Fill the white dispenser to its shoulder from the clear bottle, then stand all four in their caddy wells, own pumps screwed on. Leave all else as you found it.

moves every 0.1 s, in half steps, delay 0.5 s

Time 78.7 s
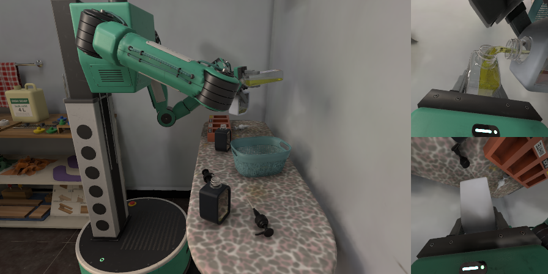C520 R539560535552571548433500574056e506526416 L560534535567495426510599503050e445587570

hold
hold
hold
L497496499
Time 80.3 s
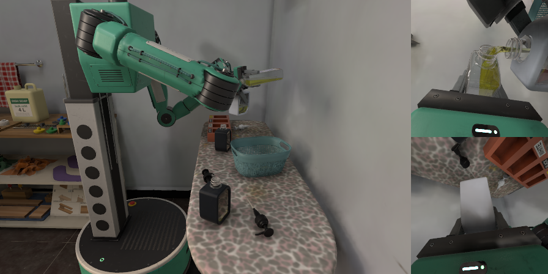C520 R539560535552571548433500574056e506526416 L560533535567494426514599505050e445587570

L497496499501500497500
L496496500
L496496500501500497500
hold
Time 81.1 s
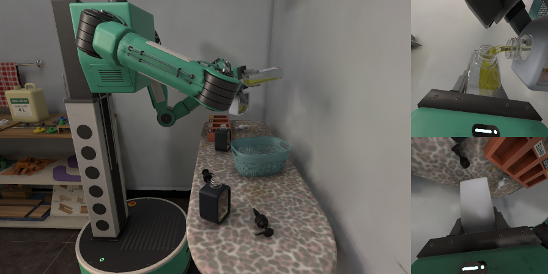C520 R539560535552571548433500574056e506526416 L560533535567493426516599505050e444587571

hold
hold
L497496499
L499494498501500497500
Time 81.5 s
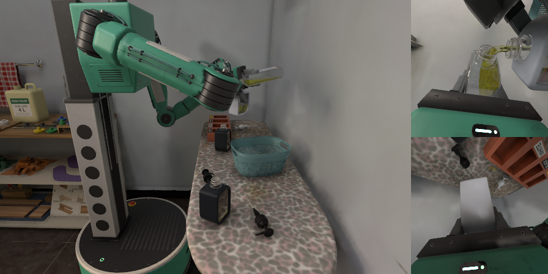C520 R539560535552571548433500574056e506526416 L560532535567492426518598506050e444587571

L497494499502500496500
hold
L497496499501500497500
L496494498501500497500
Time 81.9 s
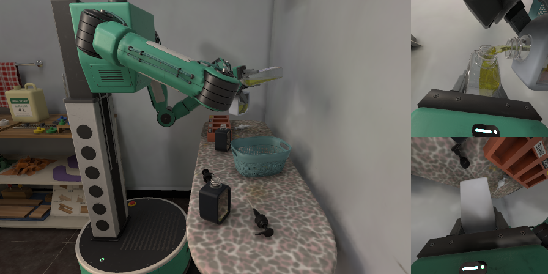C520 R539560535552571548433500574056e506526416 L560532535567492426518598506050e444587571

L496494498501500497500
L497496499502500496500
L497496499501500495500
hold
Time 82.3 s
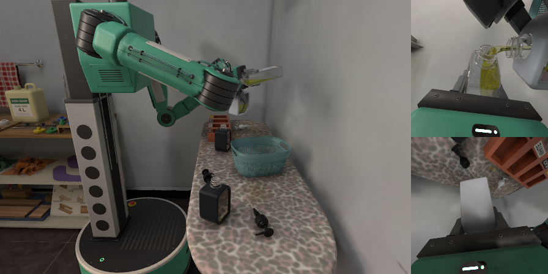C520 R539560535552571548433500574056e506526416 L560532535567492426519598507050e444587571

L496496498501500497500
L497494499501500497500
L497494499501500497500
L497496499501500497500
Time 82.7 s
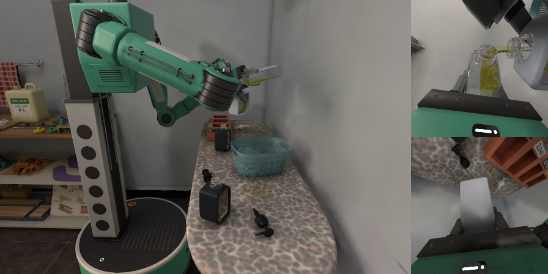C520 R539560535552571548433500574056e506526416 L560532535566491426521597508050e444587571

L497496499501500497500
R497496499
hold
L497498499
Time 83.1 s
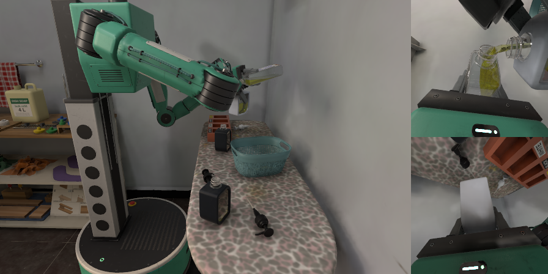C520 R539560535552571548433500574056e506526416 L560531535566490426523597508050e444587571

hold
hold
L496496498501500497500
L495496499501500495500
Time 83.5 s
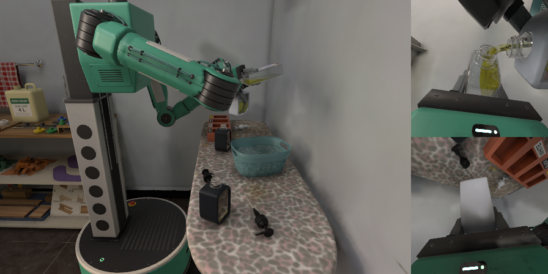C520 R539560535552571548433500574056e506526416 L560531535566490426524597508050e444587572

L495494499501500495500
L495494499501500495500
L496492498503500493500
L496494498503500493500
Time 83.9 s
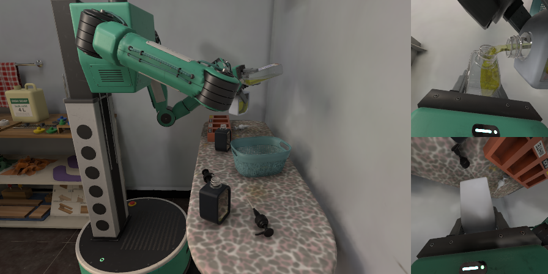C520 R539560535552571548433500574056e506526416 L560531535566490426525597508050e444587572

hold
hold
hold
hold
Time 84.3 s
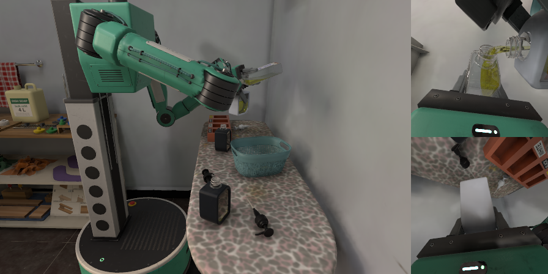C520 R539560535552571548433500574056e506526416 L559530535566488426528595509050e444587572

hold
L497494502501500497500
L496492500501500495500
L496492500501500495500
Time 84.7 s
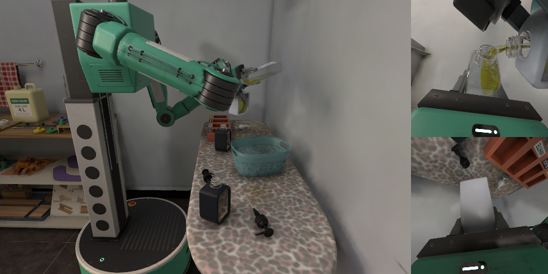C520 R539560535552571548433500574056e506526416 L559530535565487425531595510050e444587572

L496494498501500495500
hold
L497496499
hold
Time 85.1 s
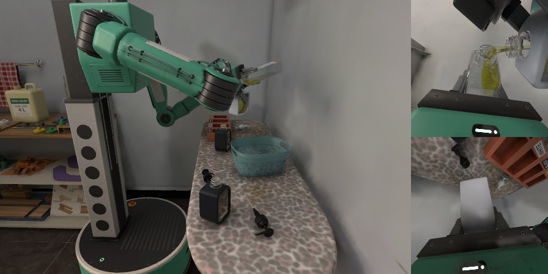C520 R539560535552571548433500574056e506526416 L559529535565487425532594511050e444587572

hold
hold
L497498499501500497500
L496498498
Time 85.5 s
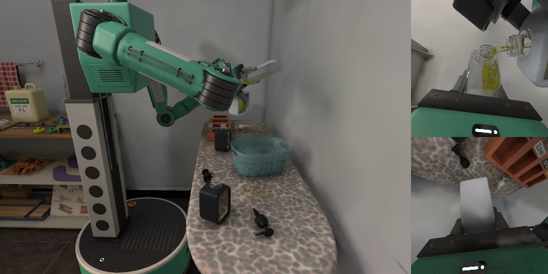C520 R539560535552571548433500574056e506526416 L559529535565485425534593511050e444587572

L496498498501500497500
L496496498501500497500
hold
hold
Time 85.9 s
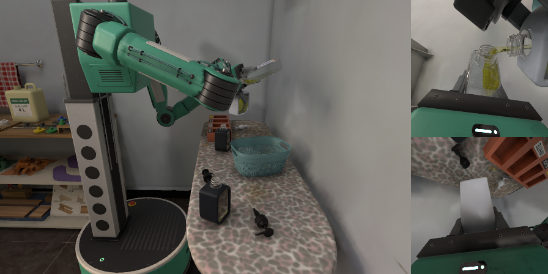C520 R539560535552571548433500574056e506526416 L558529535565485425534593511050e444587572

hold
hold
hold
hold
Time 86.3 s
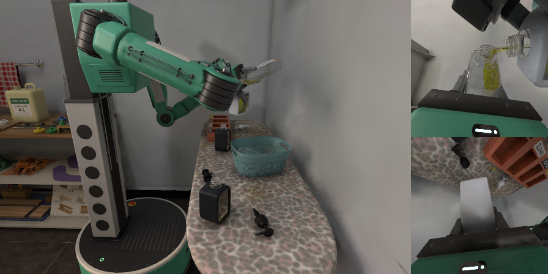C520 R539560535552571548433500574056e506526416 L558529534565485425536593512050e443587572

hold
hold
hold
hold
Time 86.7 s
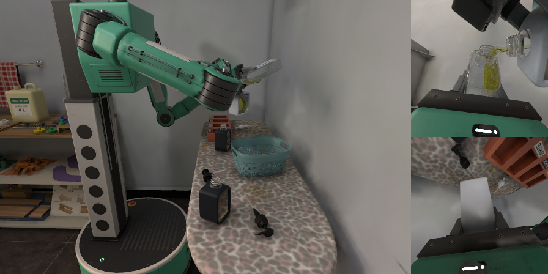C520 R539560535552571548433500574056e506526416 L558529534564484425536592512050e443587572

L498498501
L501504502496500509500
L504510502493500519500e503498489
L505518501491500527500e503498486
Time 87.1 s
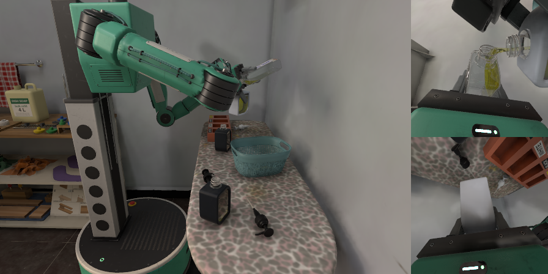C520 R539560535552571548433500574056e506526416 L558529534564484425536592512050e443587572

L505522501489500532500e507498489
L505526501488500538500e508498490
L504526502487500541500
L503522501488500538500
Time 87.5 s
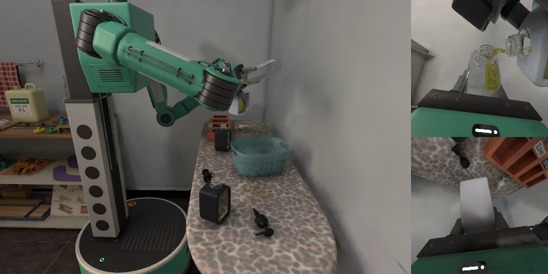C520 R539560535552571548433500574056e506526416 L559529535565485425534593511050e444587572

L500516500489500535500
L500508500491500531500
L500504500492500526500
L500500500495500515500
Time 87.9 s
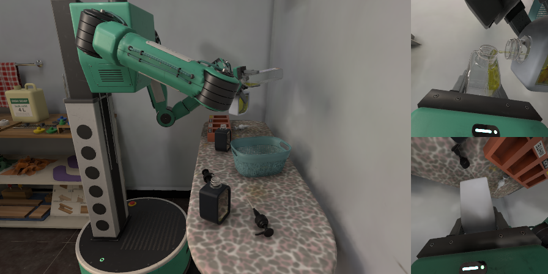C520 R539560535552571548433500574056e506526416 L560534535567495426511599503050e444587570

L497500499497500507500
L497498499499500503500
hold
hold
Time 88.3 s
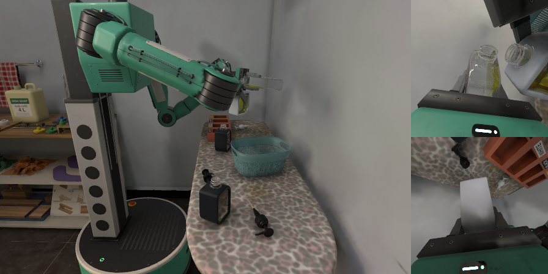C520 R539560535552571548433500574056e506526416 L561538536567508426483598494050e447586568

hold
hold
hold
hold
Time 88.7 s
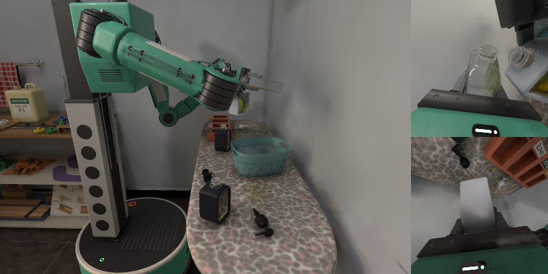C520 R539560535552571548433500574056e506526416 L561538536567510426477597492050e448586568

hold
hold
hold
hold
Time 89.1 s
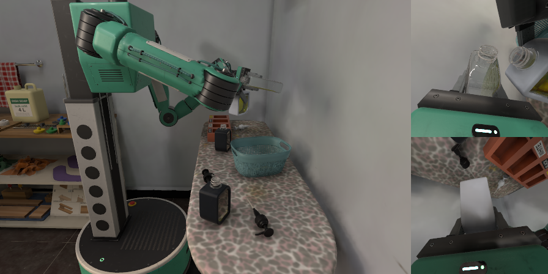C520 R539560535552571548433500574056e506526416 L561538536567510426477597493050e448586568

hold
hold
hold
hold
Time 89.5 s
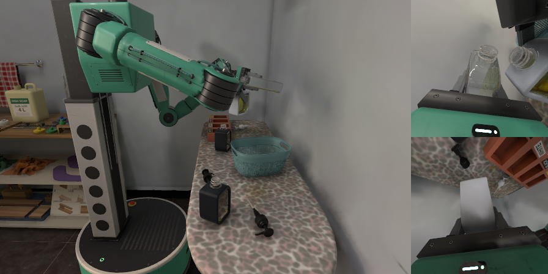C520 R539560535552571548433500574056e506526416 L561538536567510426477597493050e448586568

hold
hold
hold
hold
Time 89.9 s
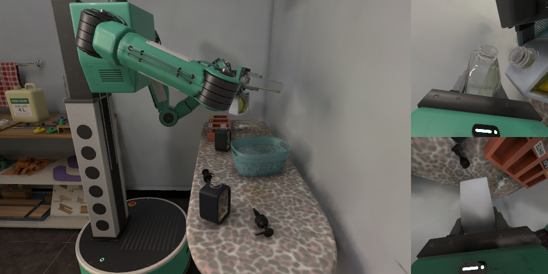C520 R539560535552571548433500574056e506526416 L561538536567510426477597493050e448586568

hold
hold
hold
hold
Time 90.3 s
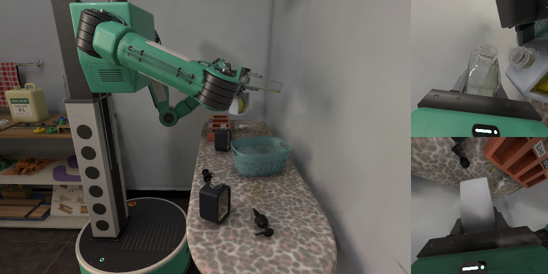C520 R539560535552571548433500574056e506526416 L561538536567510426477597493050e448586568

hold
hold
L500498500497500507500
L504500502495500515500
